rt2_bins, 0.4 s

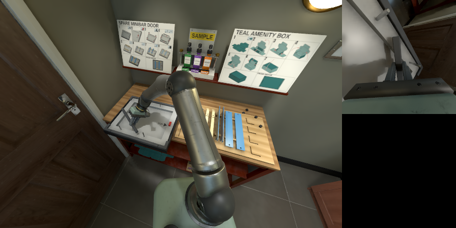R 483 377 70, -35 55 -76, -41 64 65, 17. Base. Camera 10 145 697, 65 -4 -75, -6 -100 0

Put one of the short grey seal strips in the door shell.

0 127 121 145 124 126 123 255 128 128 128
